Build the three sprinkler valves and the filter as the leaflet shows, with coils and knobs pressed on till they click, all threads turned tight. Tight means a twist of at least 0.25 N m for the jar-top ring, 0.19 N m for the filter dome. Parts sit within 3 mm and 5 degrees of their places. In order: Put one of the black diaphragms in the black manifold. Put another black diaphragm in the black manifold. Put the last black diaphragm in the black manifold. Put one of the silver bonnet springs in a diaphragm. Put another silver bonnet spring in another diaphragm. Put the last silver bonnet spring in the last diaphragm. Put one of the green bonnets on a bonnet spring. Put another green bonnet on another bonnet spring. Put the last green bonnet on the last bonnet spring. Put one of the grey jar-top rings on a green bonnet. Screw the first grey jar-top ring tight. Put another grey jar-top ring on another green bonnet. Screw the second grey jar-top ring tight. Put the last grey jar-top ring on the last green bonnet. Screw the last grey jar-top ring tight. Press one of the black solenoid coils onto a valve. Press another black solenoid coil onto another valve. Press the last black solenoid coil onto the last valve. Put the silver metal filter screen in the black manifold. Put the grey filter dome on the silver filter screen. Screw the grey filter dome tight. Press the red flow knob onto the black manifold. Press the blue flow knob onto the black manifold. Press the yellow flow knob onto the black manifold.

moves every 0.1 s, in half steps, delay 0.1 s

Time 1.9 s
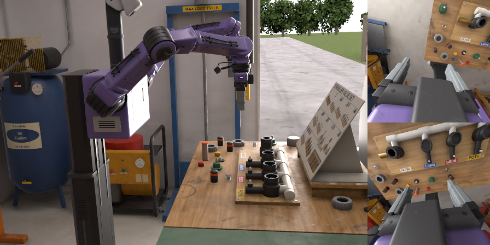C514 R551582626500600500484500401094e480518583 L554564722500600500484500401094e484522766

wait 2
R504502499499502496500
R508506497496502493500
R513510494492504490500
R519514494490508484500e501502497
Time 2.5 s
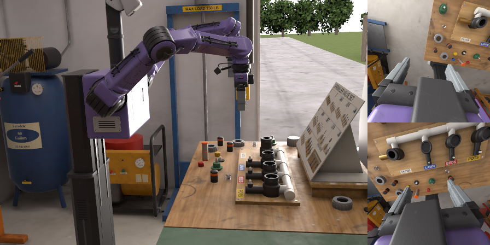C514 R552583625503600498483499402094e479518583 L554564722500600500484500401094e484522766

R527516493490510478500e502504493
R532518495490510472500e501506491
R538516500491510467500e500504494
R542514507491508461500e500504494
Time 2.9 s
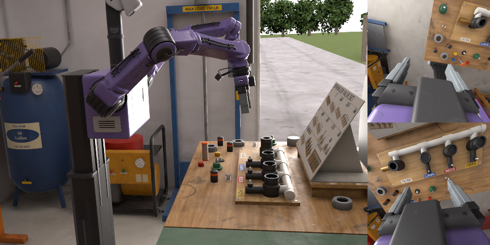C514 R557586624516598492477496403094e480519582 L554564722500600500484500401094e484522766

R546510516495508455500e502504493
R546508529500504451500e501504491
R545502546510502448500e501504489
R540498560518496447500e500506487
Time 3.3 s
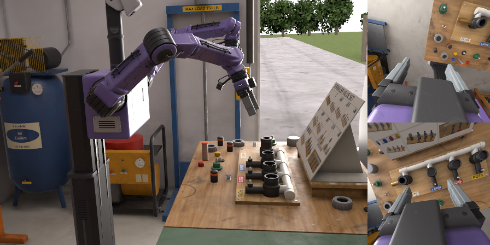C514 R565588627541590488472500404094e480520581 L554564722500600500484500401094e484522766

R534492569529494448500
R527490567541492454500
R521486556556492460500e491516450
R518470547565488463500e486518439
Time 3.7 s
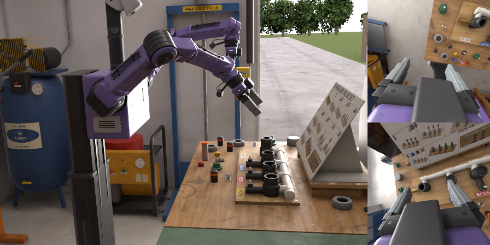C514 R571586639566575505478526406094e480521578 L554564723500600500484500401094e484522766

R511438545570480463500e476512436
R499404551570468463500e468508437
R477388557565458469500e463504441
R445394557559448480500e459504442
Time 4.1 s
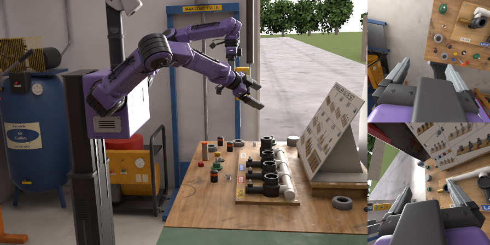C514 R573575648577548541500565424094e476523568 L554564722500600500484500401094e484522766

R416414550551440493500
R390440538538436506500e458510445
R372468521523434517500e457512447
R357500503505434528500e456510452
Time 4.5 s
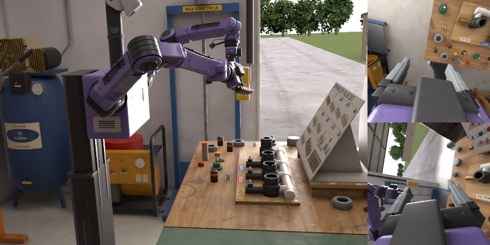C514 R558560656558529577525583450094e469524558 L554564722500600500484500401094e484522766

R354528480491438535500e457514454
R357550458476446540500e457516455
R368570435462456543500e459518459
R382582414449468543500e460518463
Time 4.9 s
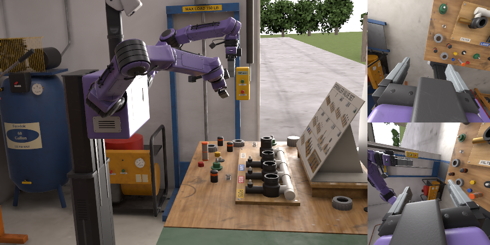C514 R532565653520542588524586454094e461526550 L554564722500600500484500401094e484522766

R398588395442478539500e463518466
R415586383436488535500e464518470
R433582373431498528500e468518475
R452572366429506522500e469518477
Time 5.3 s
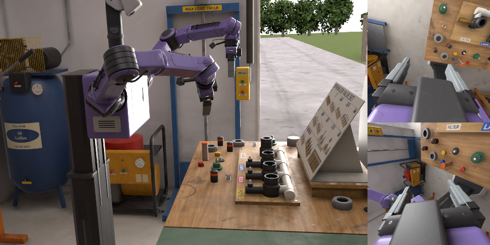C514 R515580634497572570512569429094e454530543 L554564722500600500484500401094e484522766

R467562366432512517500e472518480
R478550368436516509500e475516483
R485538376441518506500e478514486
R493528386446520502500e481512488
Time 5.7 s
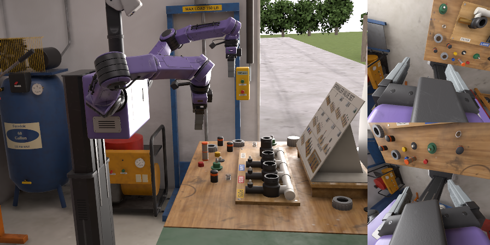C514 R509591611494593537500537407094e448534538 L554564722500600500484500401094e484522766

R498518401451520498500e483512489
R500512415458518495500e487510492
R502506432466516495500e489508493
R501502447475512496500e492506496
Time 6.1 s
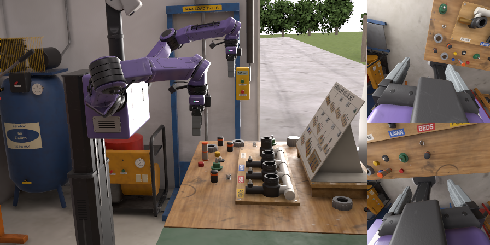C514 R508594594498599510489510401094e444536536 L554564722500600500484500401094e484522766

R500500464482510498500
R502500480
hold
hold
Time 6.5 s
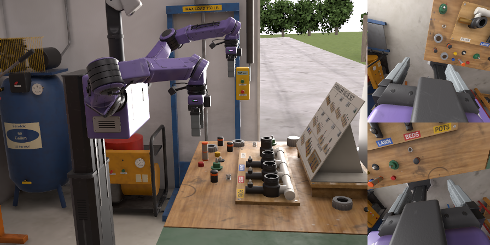C514 R508595588500600500483500401094e443537535 L554564722500600500484500401094e484522766

hold
hold
B500500495
B500500487
B500500477
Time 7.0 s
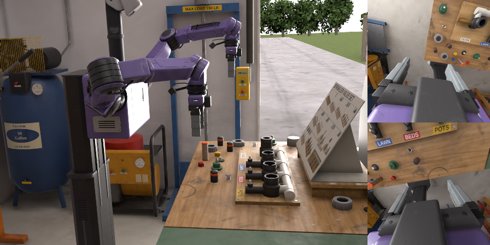C514 R508595587500600500483500401094e443537535 L555564722500600500484500401094e484522766

R497500497 B500500468
L501498496 B500500459
B500500451
B500500443
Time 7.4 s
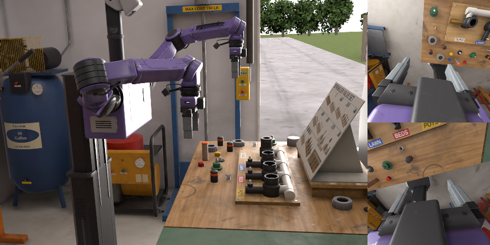C514 R501595580500600500475500403094e431537534 L559564710500600500475500403094e493522760

L499500498 B500500436
B500500430
R499500498 B500500425
B500500421
